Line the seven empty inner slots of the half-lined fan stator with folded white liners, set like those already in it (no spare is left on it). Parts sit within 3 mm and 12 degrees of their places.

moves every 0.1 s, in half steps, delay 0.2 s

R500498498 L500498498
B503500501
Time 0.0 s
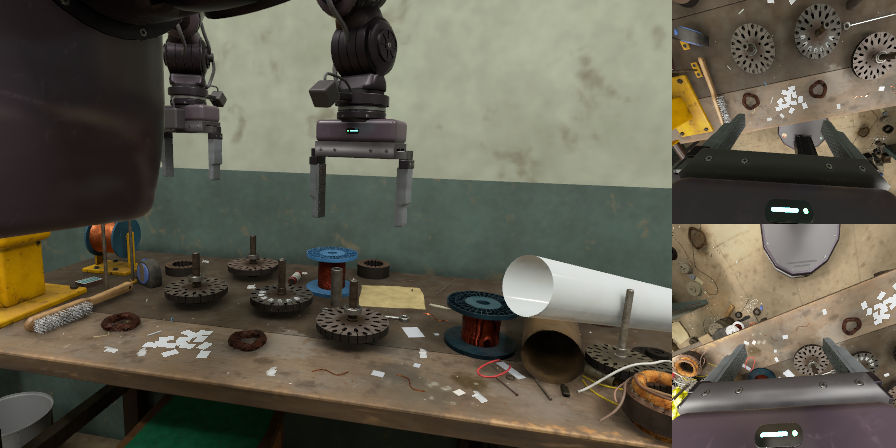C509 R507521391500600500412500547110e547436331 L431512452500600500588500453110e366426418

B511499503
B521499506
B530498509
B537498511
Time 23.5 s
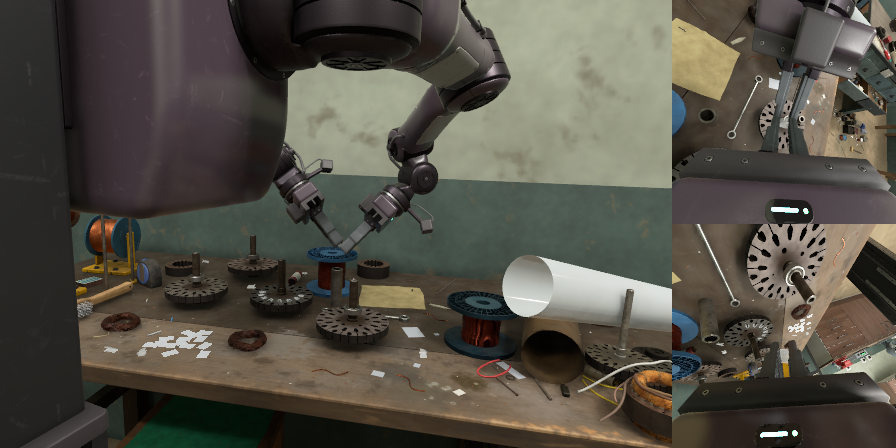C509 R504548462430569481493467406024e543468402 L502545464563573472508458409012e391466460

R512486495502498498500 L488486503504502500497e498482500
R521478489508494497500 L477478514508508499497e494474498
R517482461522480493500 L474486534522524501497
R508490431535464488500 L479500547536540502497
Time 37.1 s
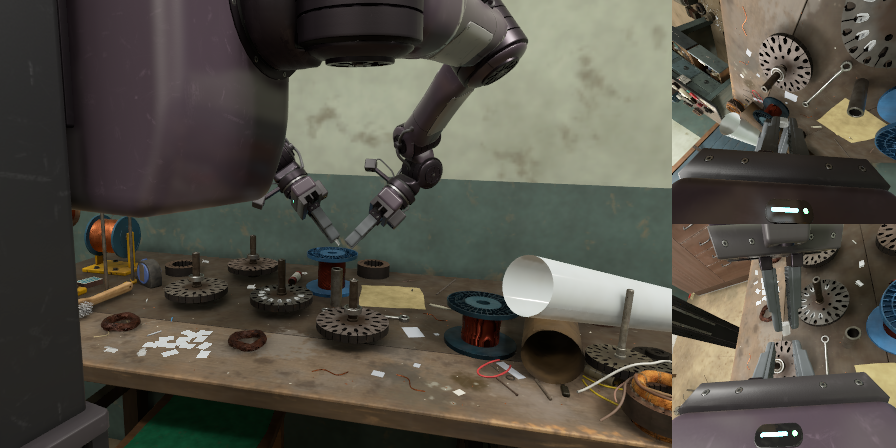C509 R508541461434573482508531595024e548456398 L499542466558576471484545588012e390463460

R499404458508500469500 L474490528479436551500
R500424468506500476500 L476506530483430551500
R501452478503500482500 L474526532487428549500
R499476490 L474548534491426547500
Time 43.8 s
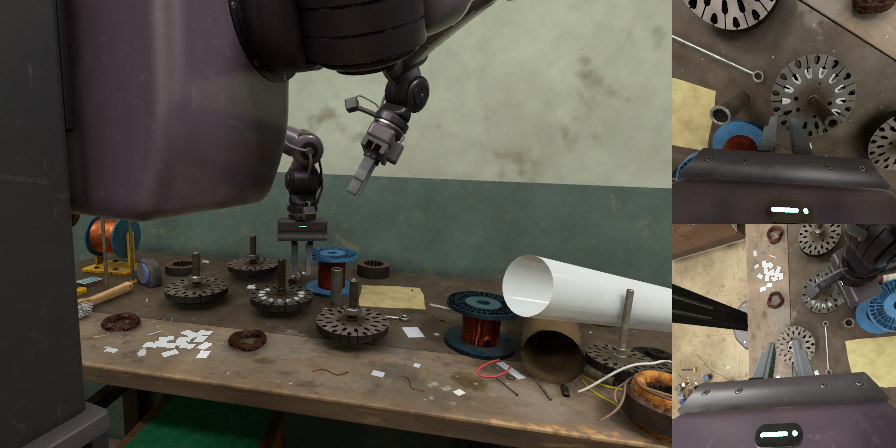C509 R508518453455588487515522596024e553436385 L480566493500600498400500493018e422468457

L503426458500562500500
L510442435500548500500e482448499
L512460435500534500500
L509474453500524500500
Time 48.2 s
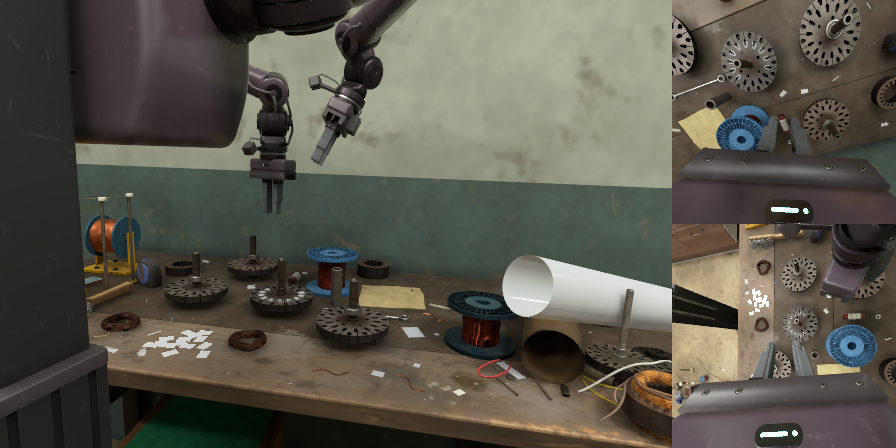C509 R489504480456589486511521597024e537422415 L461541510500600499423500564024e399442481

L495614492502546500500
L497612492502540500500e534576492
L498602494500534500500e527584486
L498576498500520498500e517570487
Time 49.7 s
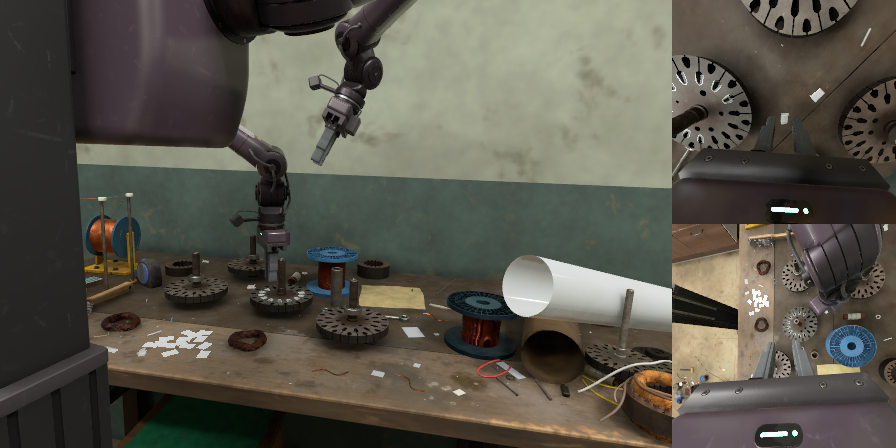C509 R489504480456589486511521597024e537422415 L461579508500600500460500591024e407465478

L515520509
L519530509
L519534509e546554463
L510528503
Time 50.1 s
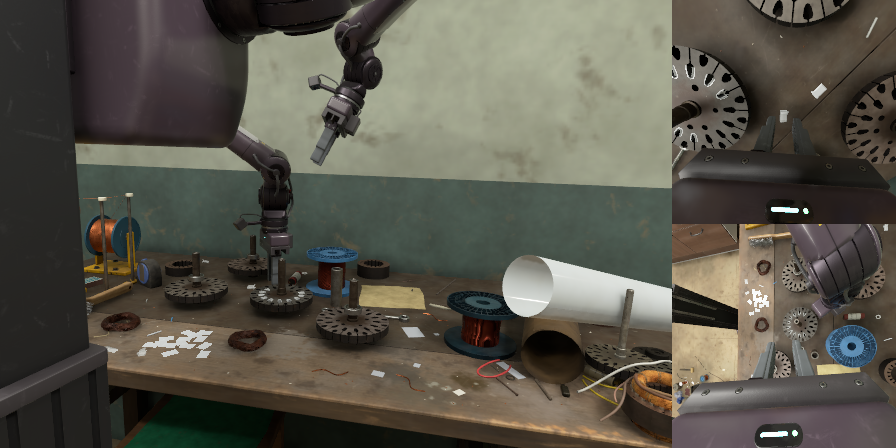C509 R489504480456589486511521597024e537422415 L464583510500600500459500591024e412470475

L500518498
L496506498
hold
hold
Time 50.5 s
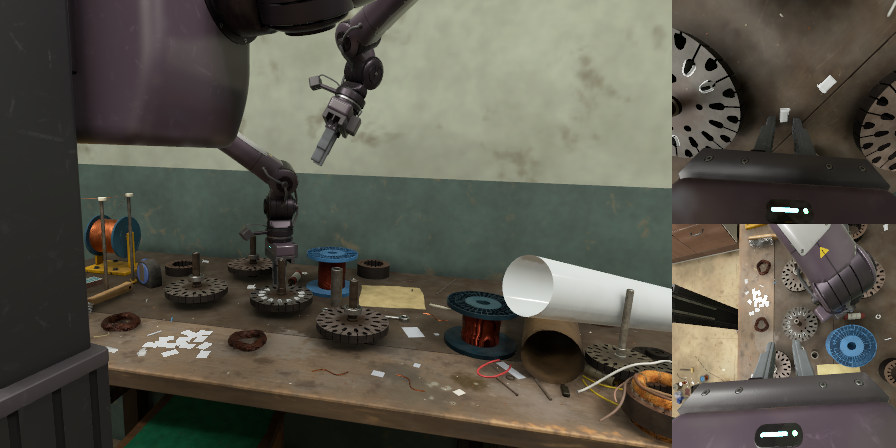C509 R489504480456589486511521597024e537422415 L465588511500600500459500591024e417476471

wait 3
L496498496
L494498494
hold
hold
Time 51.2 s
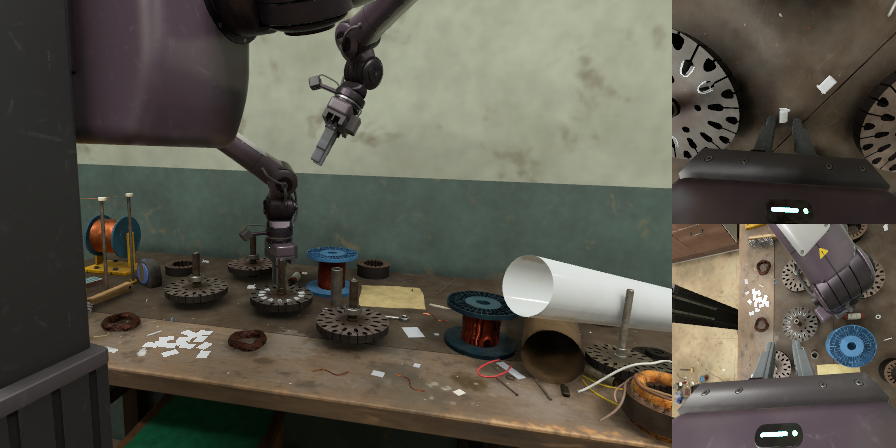C509 R489504480456589486511521597024e537422415 L465588511500600500460500591024e416475472

hold
L498498496500500500487
hold
hold
L496498498
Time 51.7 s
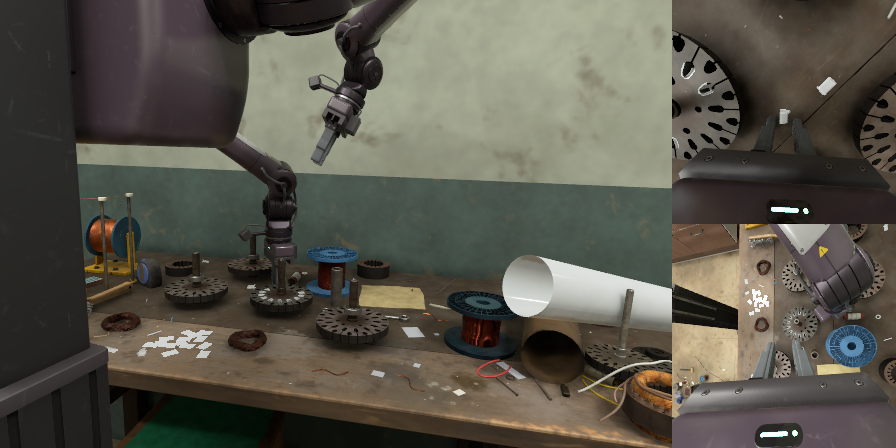C509 R489504480456589486511521597024e537422415 L465588511500600500459500591024e416475472

hold
hold
L496490496
L496476496
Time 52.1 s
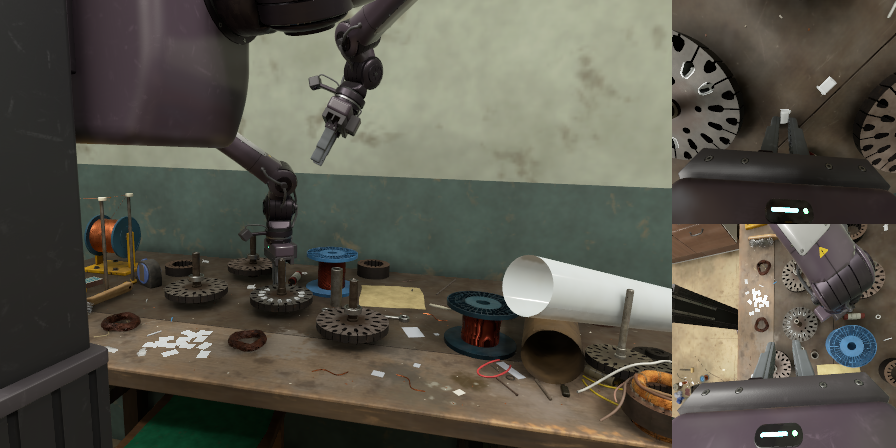C509 R489504480456589486511521597024e537422415 L465588511500600500460500591012e416476472

L498466498
L498462498
L496470496
hold
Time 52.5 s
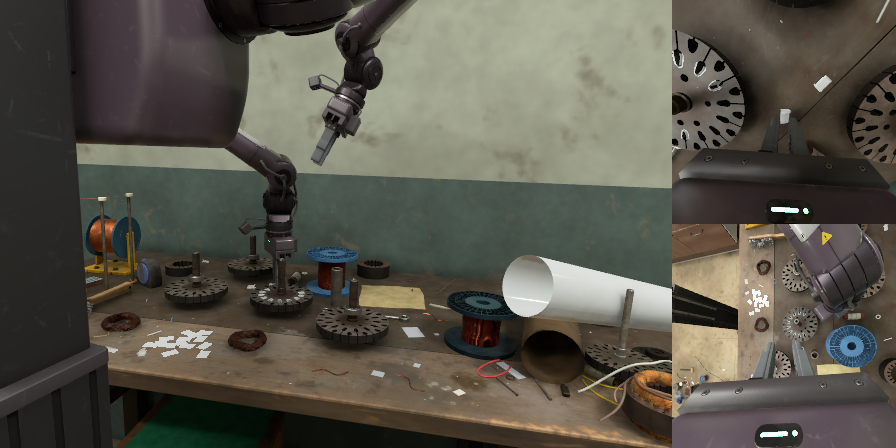C509 R489504480456589486511521597024e537422415 L465582511500600500459500591012e413471475

hold
hold
hold
R486516495506504500497 L493488492498490498500
R473534490514512501500 L489476487496480494500
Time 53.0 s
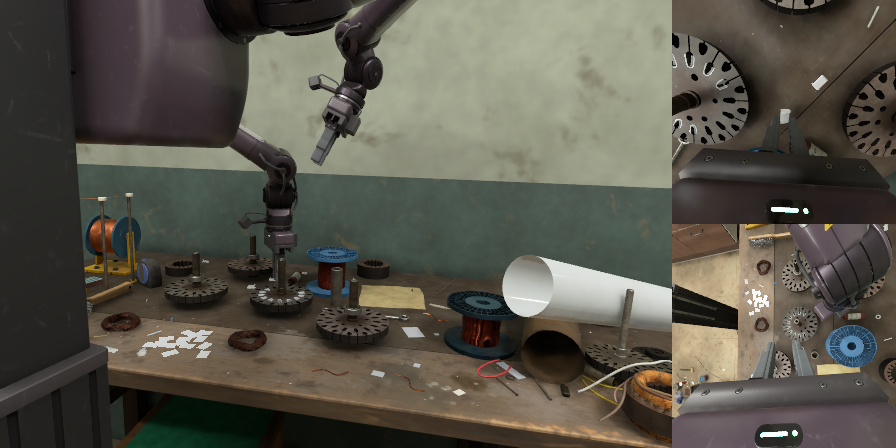C509 R489504480456589486511521597024e537422415 L465580511500600500460500591012e413470475

R457558485524520502500 L482470477493460490500
R443576484534526504500 L478470463487442487500
R433588482541530507500 L475466458483430485500
R427592483543532511500 L471466456479422485500
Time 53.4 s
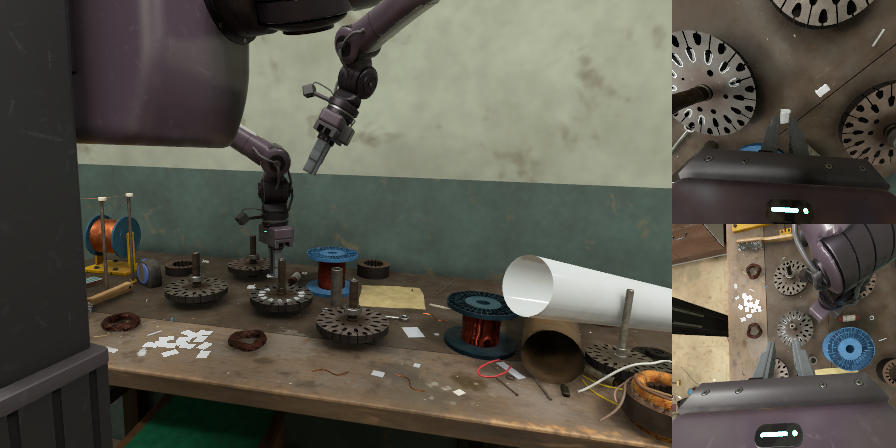C509 R482514478454589502521508597021e547433408 L463576507506600496440506580012e399467480

R425596481543532515500 L471466454473420488500
R427596481541532517500e515598489 L471466456469420490500
R431592482539528519500e500604498 L473466456467422492500
R439584486535524518500 L471466454463422492500
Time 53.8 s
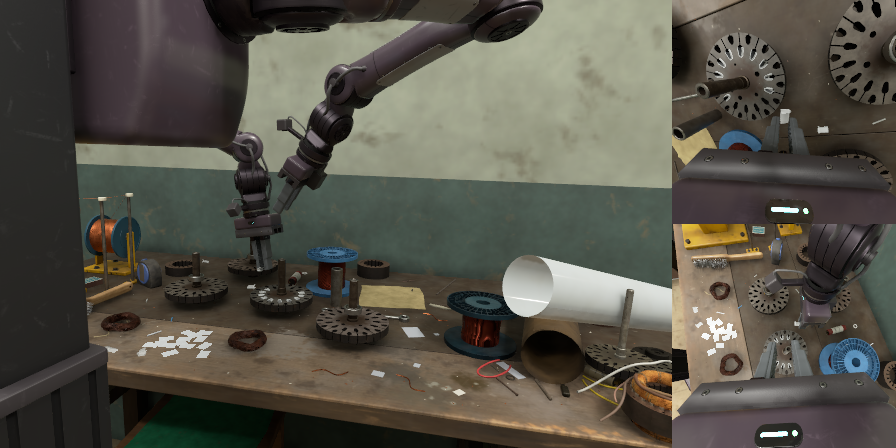C509 R466535475452578540544482588021e553452403 L457568498521597487408524531012e377470481

R456564495523518511500 L471466454462424494500
R472542506512510505500 L473466454460426497500
R484520507 L475468458458434499500
L479476461462444500500
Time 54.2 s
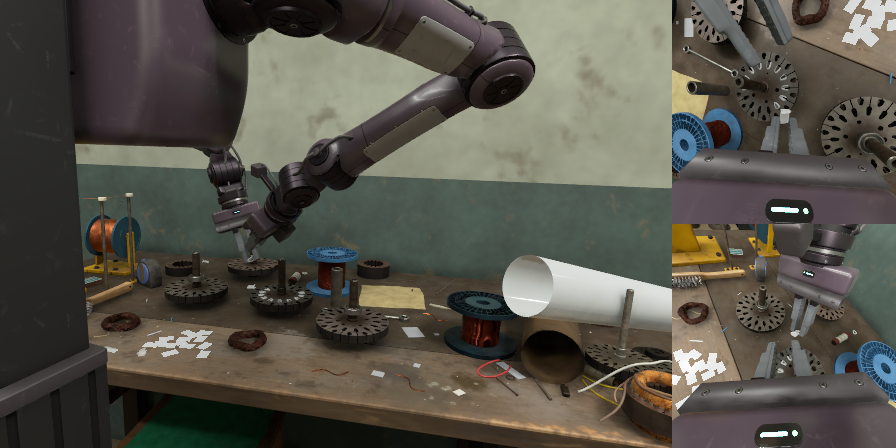C509 R455550473452562562560471575021e550470405 L451561488536591478410528468012e359474476

L494494470474462502500
R502500498 L505510478486480501500
L507510488
hold
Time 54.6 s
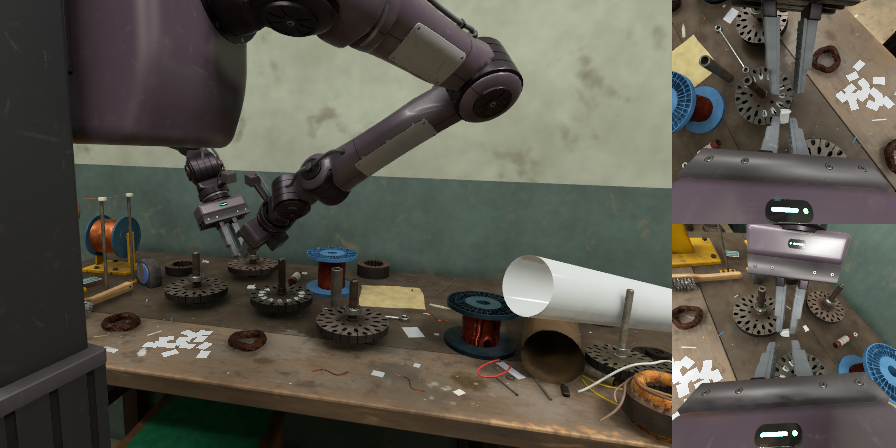C509 R454552474452561563560470574021e549471406 L448558481545585472428516432012e351477472

hold
hold
hold
hold
L502500500
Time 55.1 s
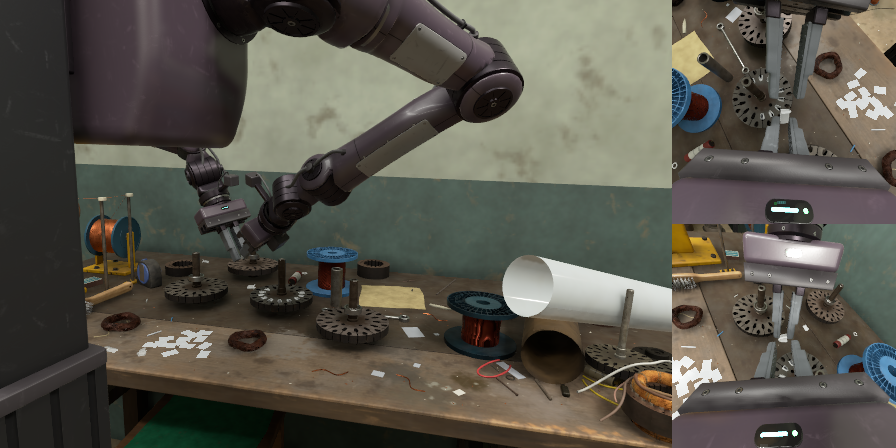C509 R454552474452561563560470574021e549471406 L449559480545585472429515431012e352477472

R502500498 L504500500
hold
hold
hold
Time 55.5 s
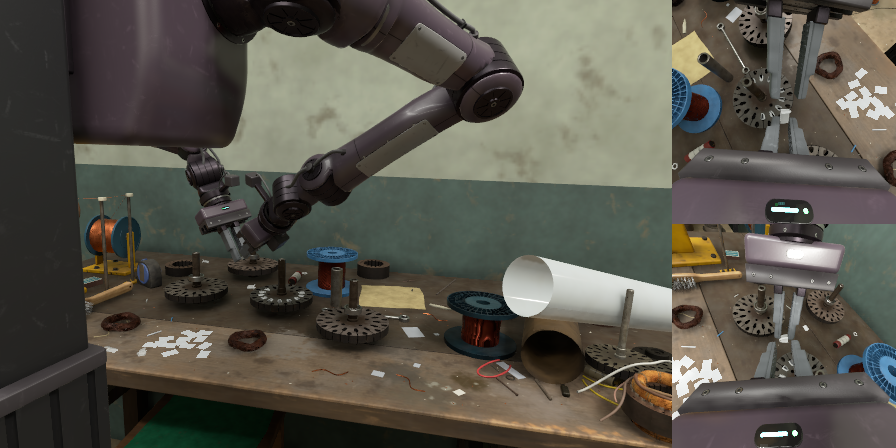C509 R454552474452561563560471574021e549471405 L449559481545585472429515431012e352477472

R494504504502498500500
R487512513
R485516517
R485516515500500498500
R491510509
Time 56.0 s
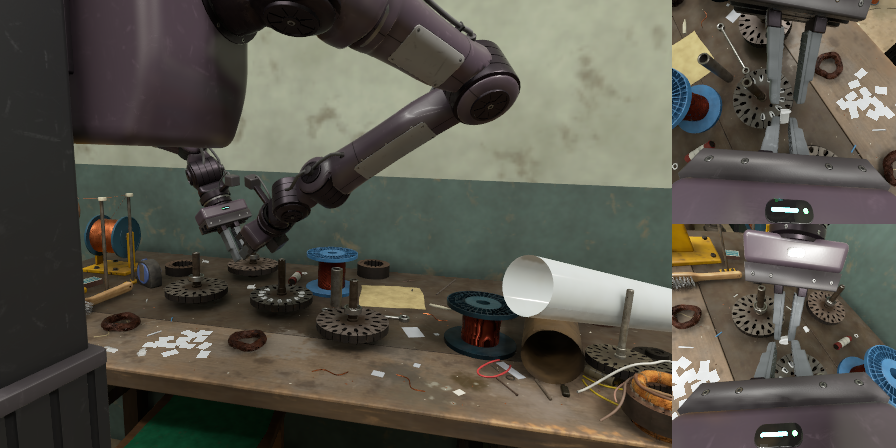C509 R452554476452561563559470575021e547473408 L449559481545585472429515431012e352477472

R496504504502500500488
R498500500
R500498498500500500500
hold
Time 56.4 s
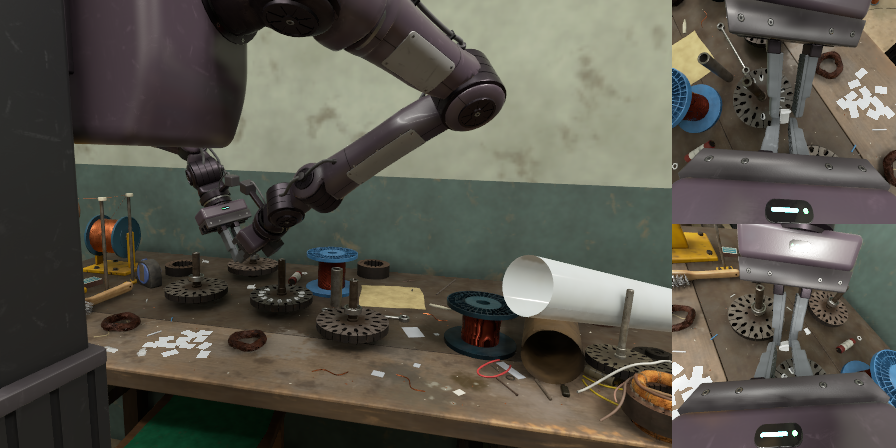C509 R450557478452561563559469575021e545475410 L449559481545585472429515431012e352477472

hold
hold
L500500498500500500512
R500500496500500500497
hold
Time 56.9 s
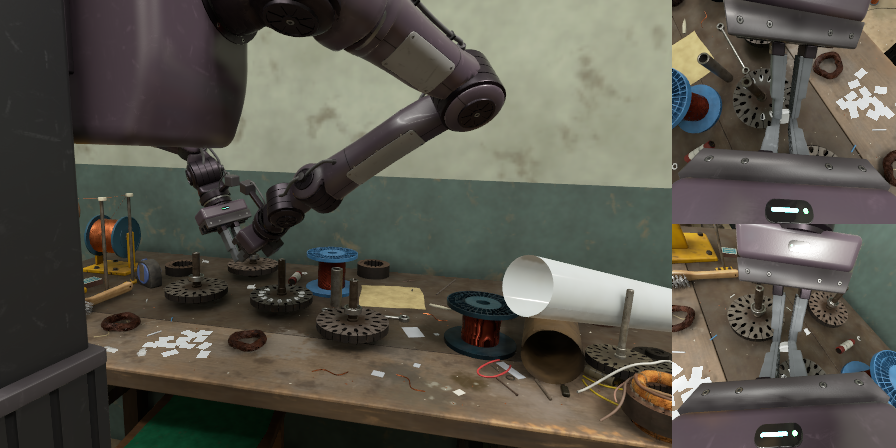C509 R450556478452561563559469575012e545474410 L449559481545585472429515431012e352477472

L500498498
R502496496 L500496500
R509488489 L492486507500498502500
R519476485496500498500 L487480521501494508500e503480508
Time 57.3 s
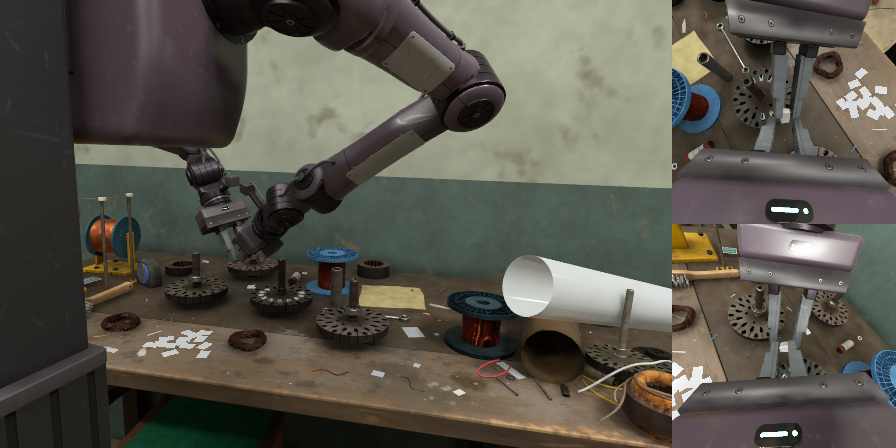C509 R450556478452561563559469575012e545474410 L449559481545585472429515431024e352477472

R536462494477504491500 L493500551504482524500
R553450511459510485500e505416522 L503532578509470540500
R568456528446518477500e475400554 L510550592511462545500
R579470539438522470500 L512554595513458547500
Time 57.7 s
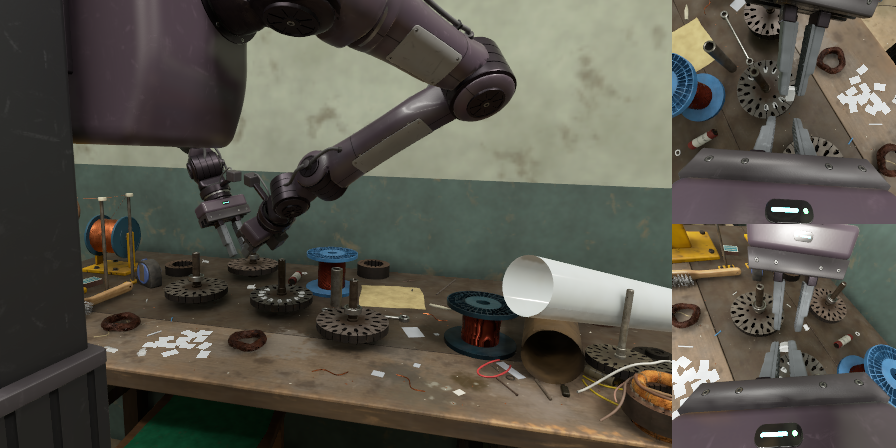C509 R456550477456570557559475576012e548464410 L447559489537590477435508425024e360475476

R579502539436526466500 L510556592517460545500
R576536533440526464500 L509556584519462539500
R564564526448524467500 L506548558516472527500e612506493
R550580523458520473500 L502542526511486513500
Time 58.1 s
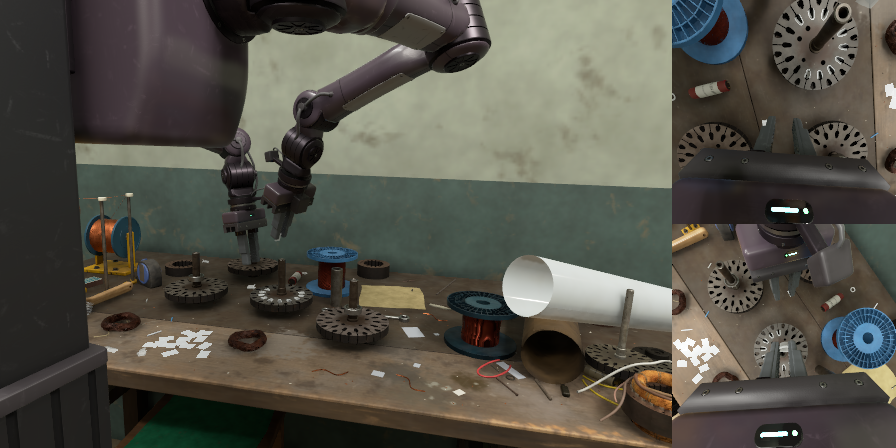C509 R473548485481595524569495572012e534451426 L450571510509599493459498409024e387476479

R527582510475512482500 L499528508506494506500
R504574498
R495560490
R493544488
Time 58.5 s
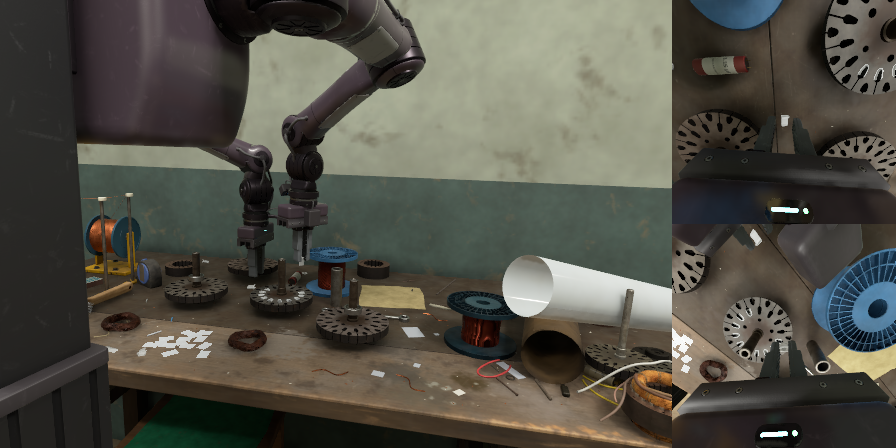C509 R481565490500600500577501564012e517460435 L450579516500600500469500405024e395478478

R493524492
hold
hold
hold
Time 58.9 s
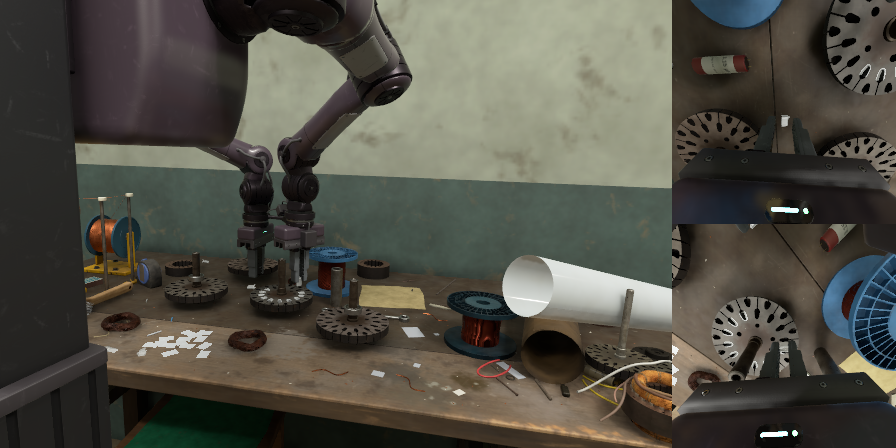C509 R480573488500600500577500564012e516464436 L450579516500600500469500405024e395478478

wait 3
L500498496
hold
hold
R498506498 L488508499
R496510498500502500500 L478520499500498500500
R498510496 L470528502500494500500
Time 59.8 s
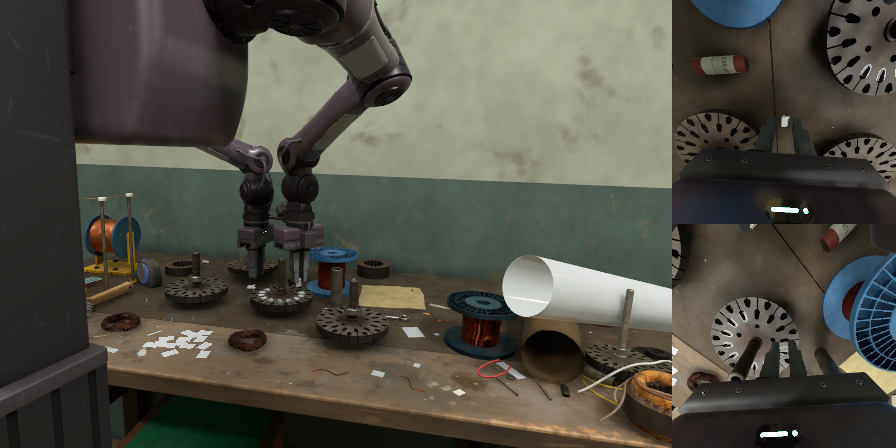C509 R480574488500600500577500564012e515464436 L450579516500600500469500405024e394478478

R500508496500500500500 L472528504
R502506496 L482526501500498498500
L492520497
R502500498 L498510496
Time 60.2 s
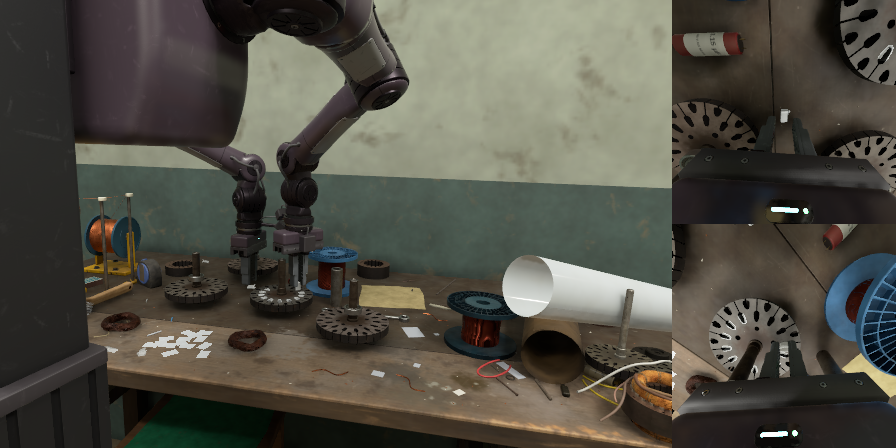C509 R480576488500600500577500564012e514466436 L444586517500600500471500404024e392481477

R500500498 L500502496
hold
hold
R502506498
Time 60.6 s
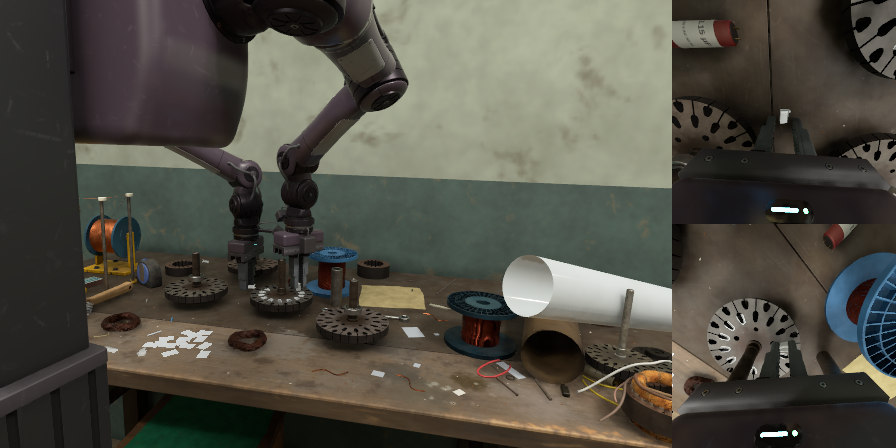C509 R480577488500600500577500564012e514466436 L444588517501600500472500404024e392482477

R502512498
R500510496
R500504496
hold
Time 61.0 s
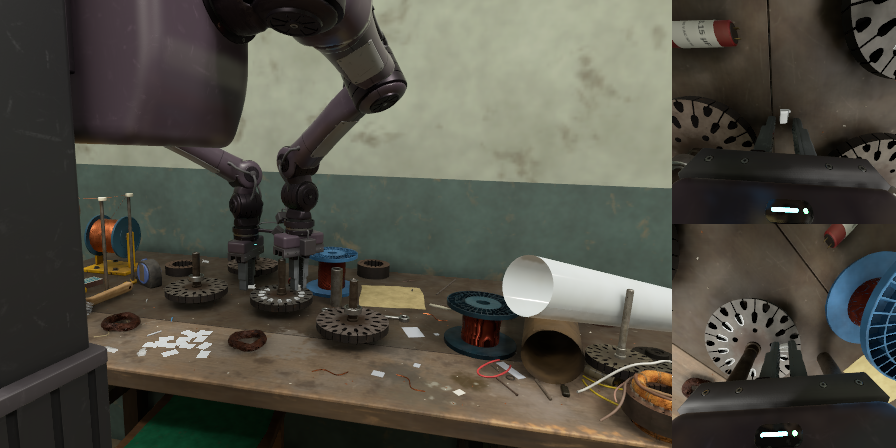C509 R480578488500600500577500564012e513467436 L444588517501600500472500404024e392482477

R500500498500500500506 L500500496500498500487
hold
hold
hold
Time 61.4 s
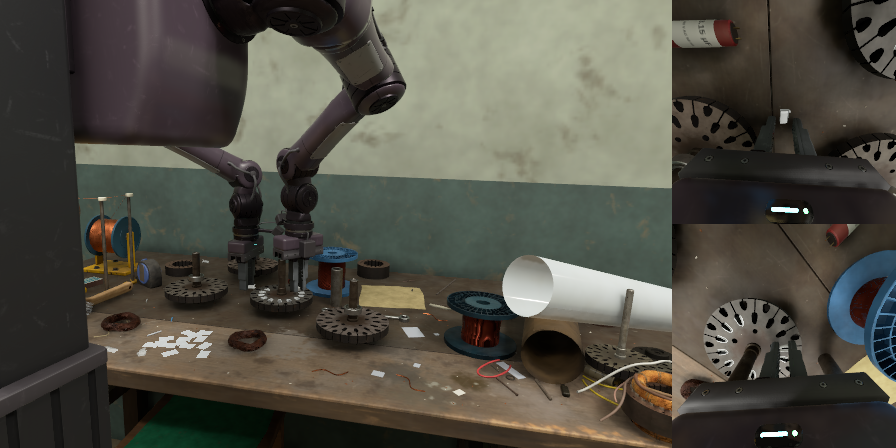C509 R480579488500600500577500564012e513468436 L444588517501600500472500404024e393482477

hold
hold
R502500498500500500492 L500496496
L500484496
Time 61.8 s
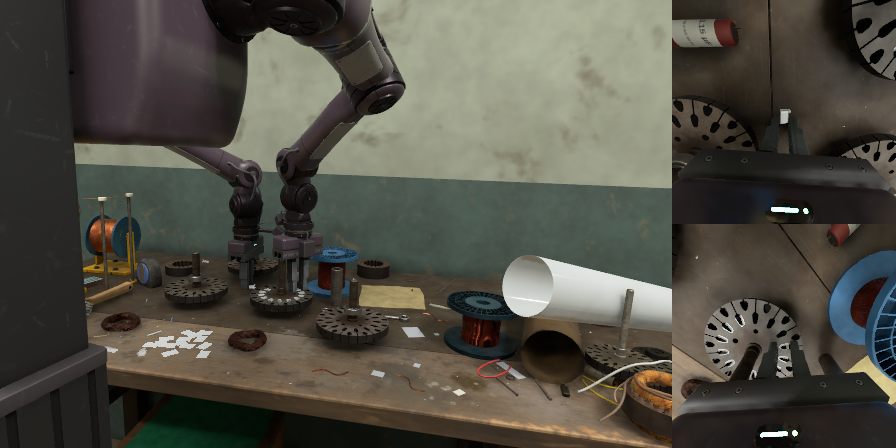C509 R479579488500600500577500564017e513468436 L444588517501600500472500404012e393482477

L500470498
L500464498
L498466498
L500478498
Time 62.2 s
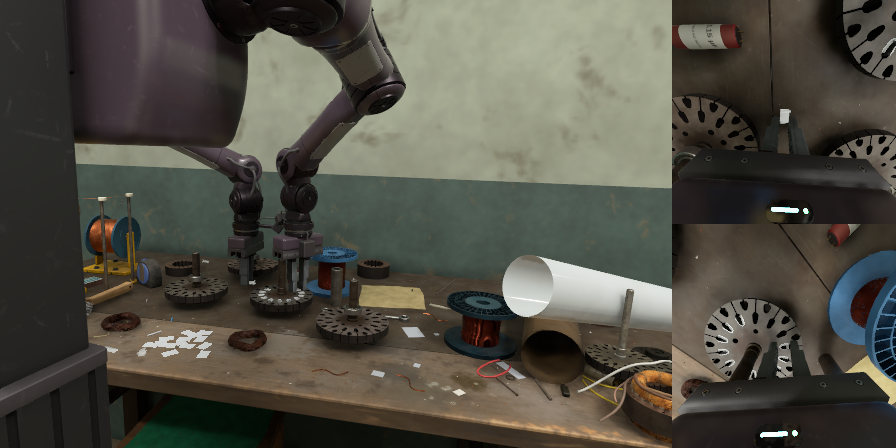C509 R480579488500600500577500564012e513468436 L444583517501600500472500404012e390480478

hold
hold
hold
hold
hold
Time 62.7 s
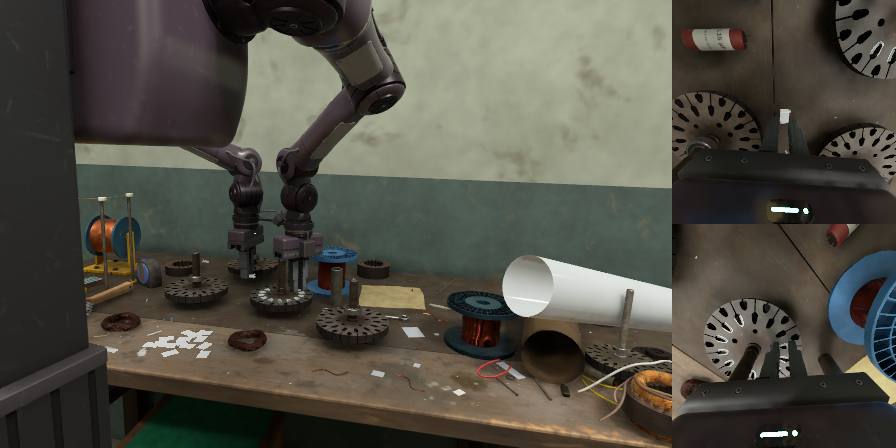C509 R480579488500600500577500564012e513468436 L444581517501600500472500404012e389479478

hold
R502500498500500500506
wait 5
R502490500500500500504 L499490492500504498500
R504476500 L501476482498508494500
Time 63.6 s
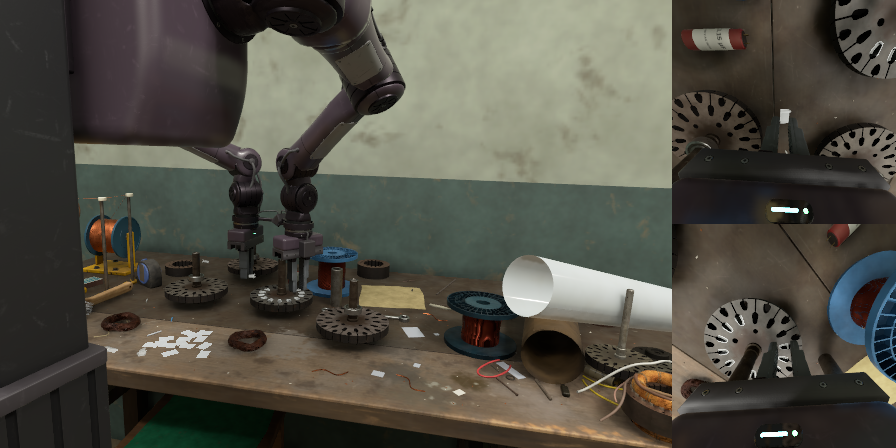C509 R479579488500600500577500564017e513468436 L444581517501600500472500404012e389479478

R504452500 L503462460493516486500
R504426498 L506450431486528475500
R500406498502500502500 L506440411484538463500
R496394494502498504500 L508436401485544457500e401486488
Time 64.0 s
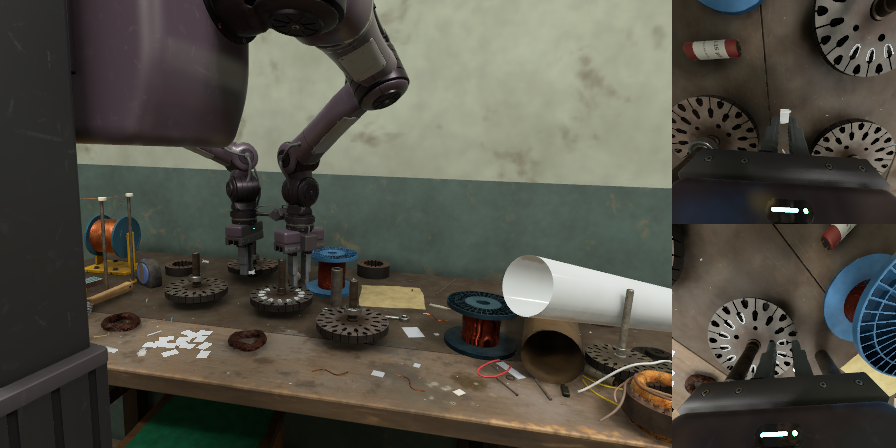C509 R480571489500600500577500564021e517461435 L445575511508600495463499407012e377476479

R483410485513492509500 L508438401487542457500e411488482
R462444470533484522500e594508440 L508444411489536459500e426494479
R447470459550478533500e615546412 L511456425494530464500
R439488454562476536500e609558395 L516482445496520476500
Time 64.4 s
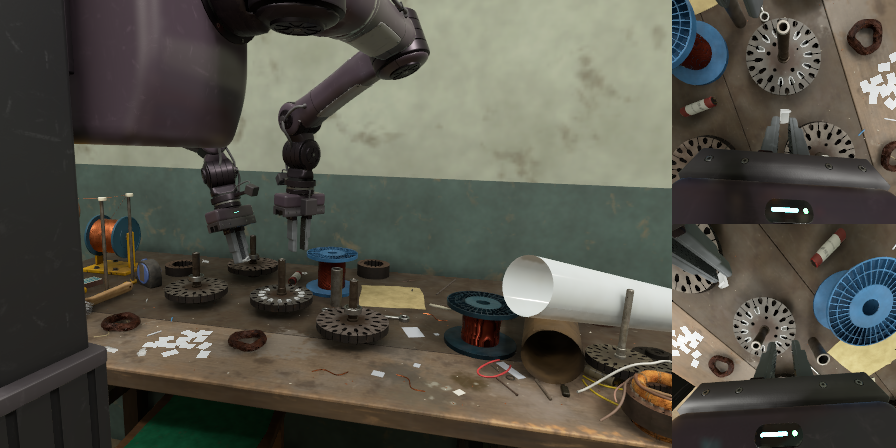C509 R477551487494600508574499567021e531454428 L446562491534592480437506422012e356474475

R429500449569474538500e589574384 L518502465497510486500
R427506451566476534500e563594384 L509508483498504494500
R437508460560482528500e533600394
R457514481541490517500e508574437 L498500498
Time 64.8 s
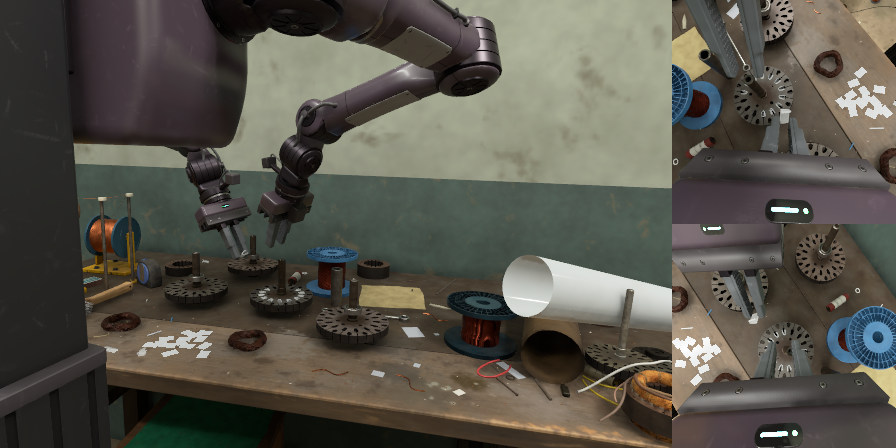C509 R463549477464581547562484577021e550470405 L449559480545585472429515431012e352475473

R474518500523496509500
R482512505510498503500
R494506500
hold
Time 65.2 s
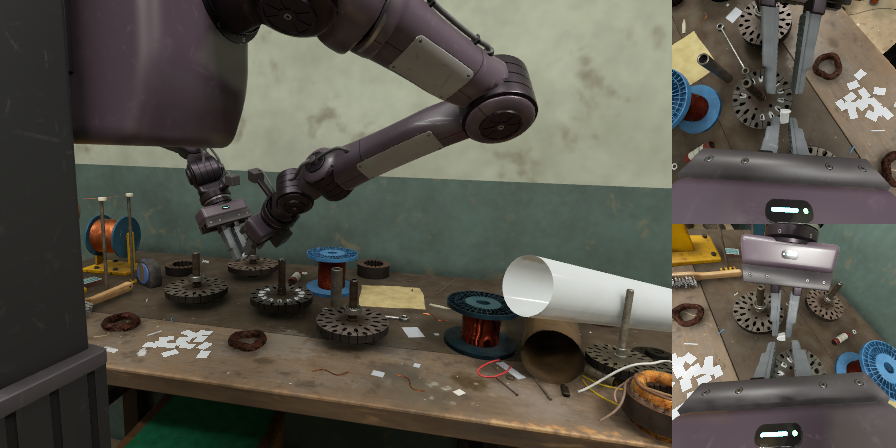C509 R454552474452562562560471575021e551480397 L449559480545585472429515431012e352475473

hold
hold
hold
L500500500
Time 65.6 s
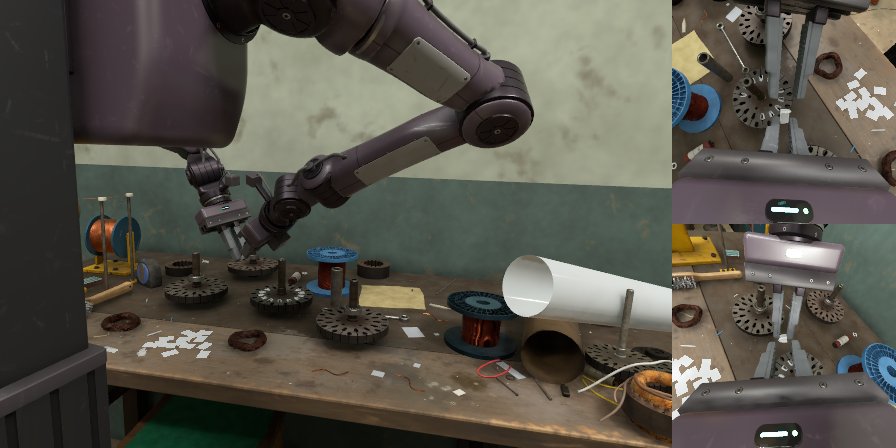C509 R454552474452561563560470575021e551480397 L449559480545585472429515431012e352475473

hold
hold
hold
R492506505
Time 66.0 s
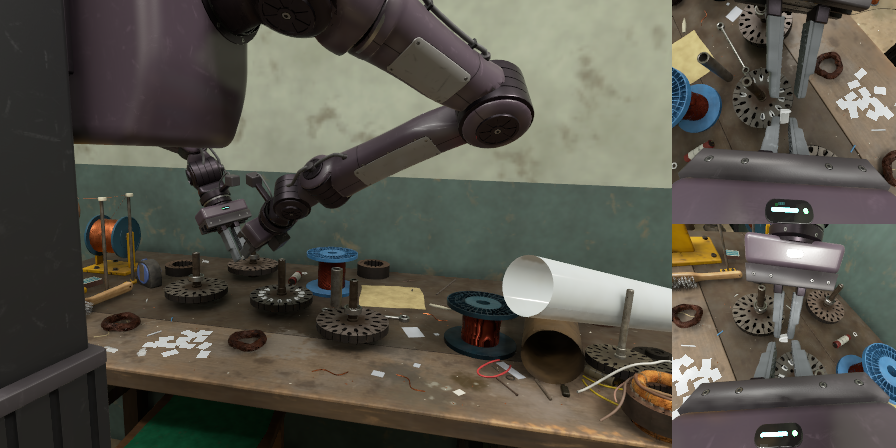C509 R454552474452561563560470575021e551480397 L449559481545585472429515431012e352475473

R485512513498500500500
R483516517
R485516515
R491510511
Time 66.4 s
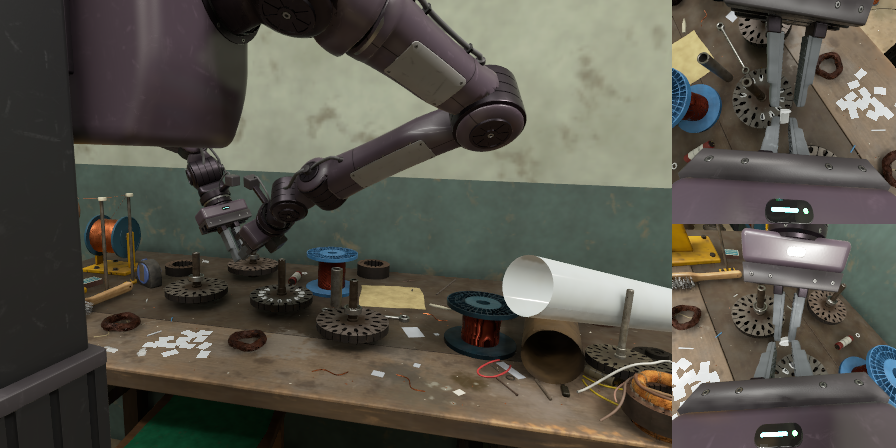C509 R452555477452562562560471575021e548482400 L449559481545585472429515431012e352475473

R496504504500500500487
hold
hold
L500500498
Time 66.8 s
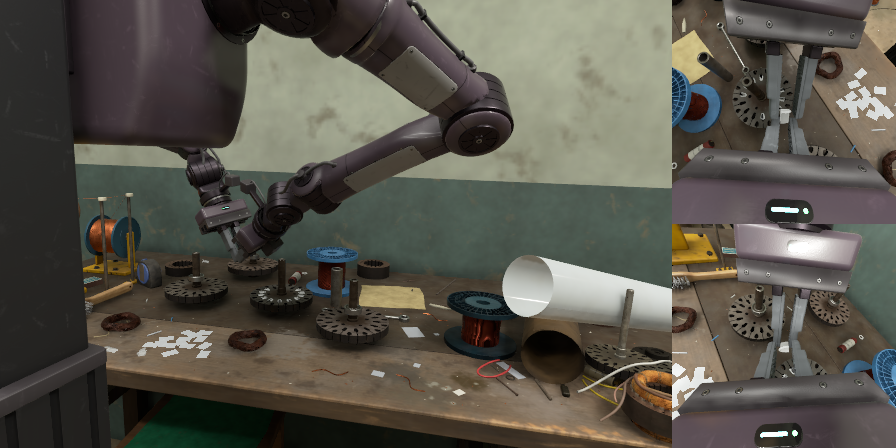C509 R450556478452562562560471575016e547484402 L449559481545585472429515431012e352475473

hold
hold
L500498498500500500512
hold
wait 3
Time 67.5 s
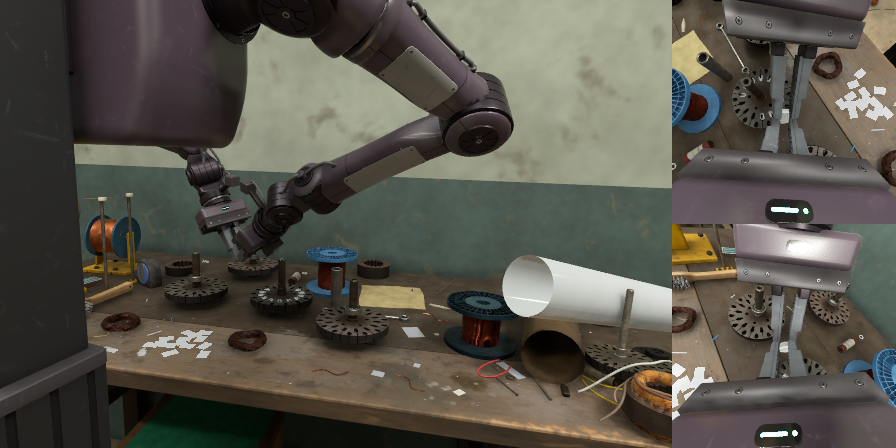C509 R450556478452562562560471575012e547484402 L449559480545585472429515431012e352475473

hold
R502498498 L500496498
R507488491 L492484501502500500500
R513476489498500498500 L480472495504502502500
R509470521485498487500 L468466464509506507500
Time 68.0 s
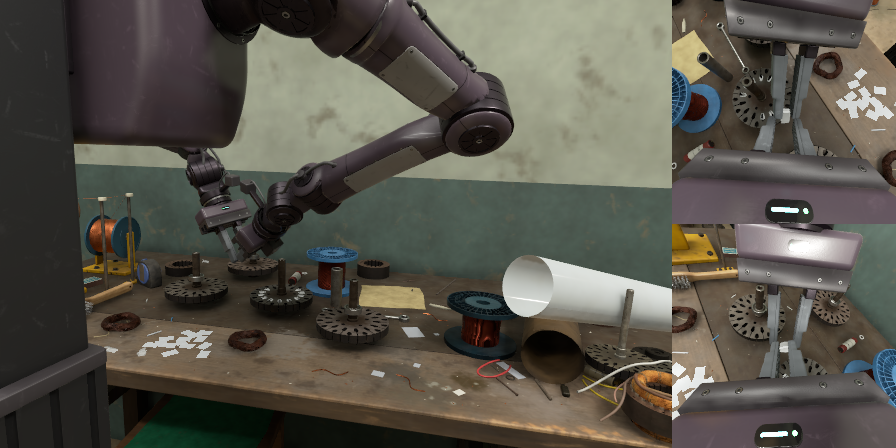C509 R451556478452562562560471575012e547483401 L449558481545585472429515431024e352474473

R504470564472496476500e462448591 L457468431515512513500
R506474592462494464500e424426631 L450474411519516517500
R519484611459498457500 L450480385517520517500
R544516565451496455500 L447498395519518521500
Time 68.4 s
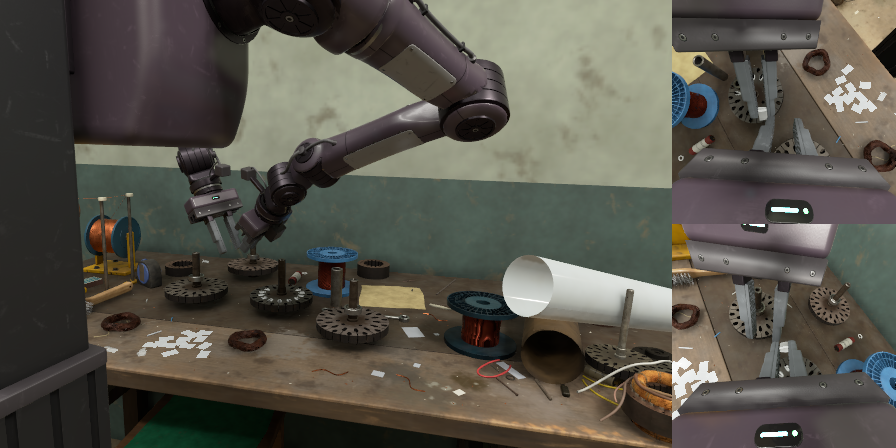C509 R453550486459575551554475580012e540472417 L441552471538590477424516436024e344470470

R574542521451496457500 L449516395519518521500
R588558490458496465500 L453536397517518521500
R583562475466494472500 L458552403515518521500e541534513
R566562472475496480500 L460564408515516519500e551546511
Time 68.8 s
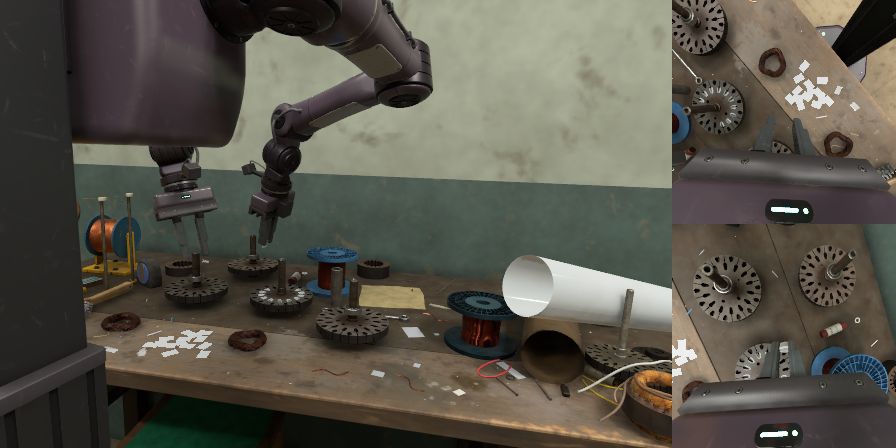C509 R463556498486597518545490589012e520465434 L430553449521597488415512449024e345473470

R546558475483498485500e457516515 L460570416513514519500e557560506
R521548479491498491500 L461570424511514517500e558562498
R503534484498498496500 L468566436511512513500
R497518488 L479554457507506510500
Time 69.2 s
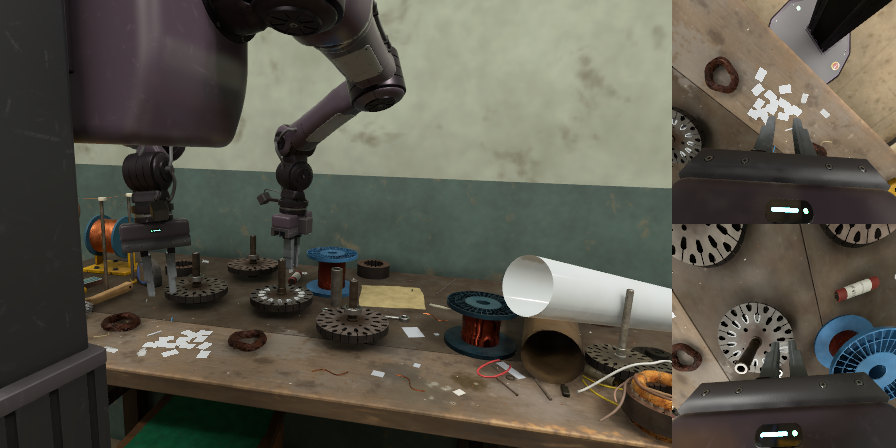C509 R476570493499600501542500591012e512468436 L421568430506600496408504461024e357485471

R500506494 L493542480
L500522496
L500506500500502500500
hold
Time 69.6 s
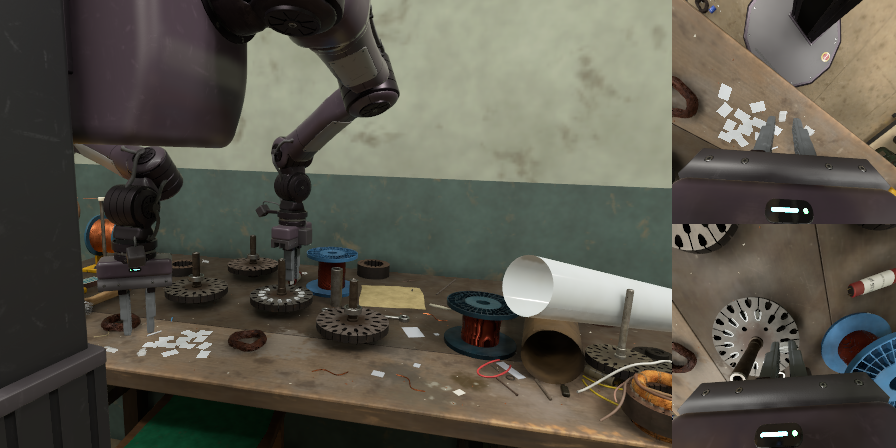C509 R476573491500600500541500591012e511469436 L417579422500600500406500465024e361491469

hold
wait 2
L502498498
R502496498 L504498496
hold
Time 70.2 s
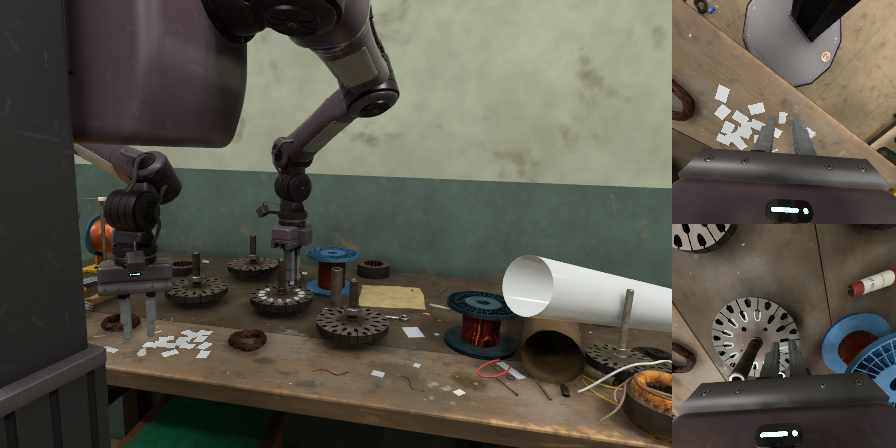C509 R476573491500600500541500591012e512469436 L417579423500600500406500465024e361491469

R502498496
hold
hold
R498506498498500498500 L497510508
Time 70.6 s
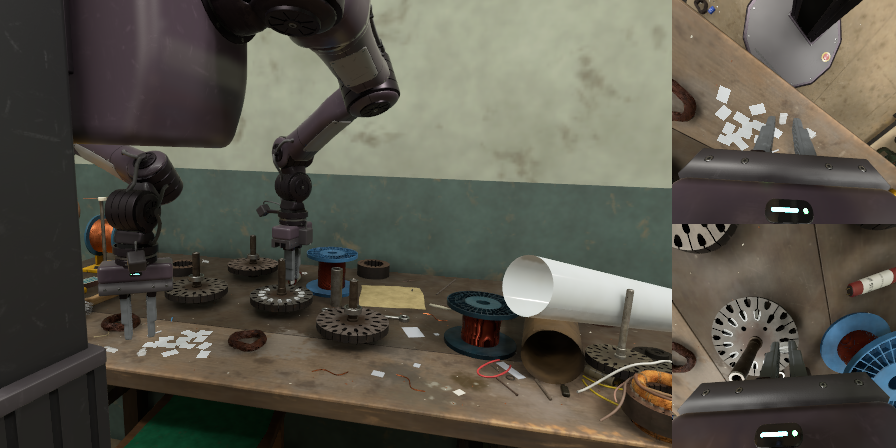C509 R476573491500600500541500591012e512469436 L417579422500600500406500465024e362491469

R496512498498500496500 L495522516500502500500
R498512496 L493530520500504500500
R502508496 L493532518
R504506496 L497528512502502500500
